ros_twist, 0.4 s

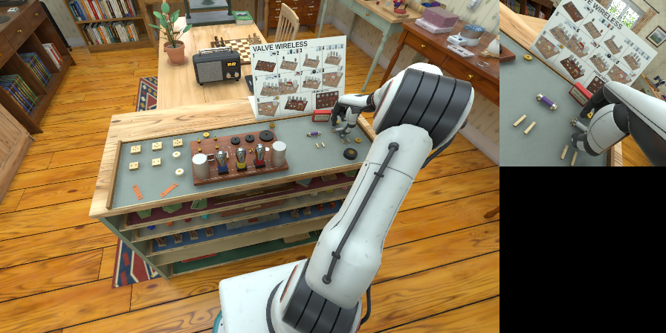R 645 -387 32, 5 4 -100, 100 6 5, 24, tips 22 35 177, 22 99 178, 9 62 105, -14 57 94, -31 56 85. Base. Camera 16 137 673, 62 -14 -77, -23 -97 0

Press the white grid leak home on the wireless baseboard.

twist: {linear: {x: 0.000, y: -0.001, z: -0.003}, angular: {x: 0.00, y: 0.00, z: 0.00}}
gripper: {position: 0.017}
thumb: {thumb_x: 0.000, thumb_y: 0.012, thumb_z: 0.000}
index: {index_x: 0.000, index_y: -0.012, index_z: 0.000}
middle: {middle_x: 0.000, middle_y: 0.000, middle_z: 0.000}
ring: {ring_x: 0.000, ring_y: 0.000, ring_z: 0.000}
little: {little_x: 0.000, little_y: 0.000, little_z: 0.000}
cmd_vel: {linear: {x: 0.000, y: 0.000}, angular: {z: 0.000}}
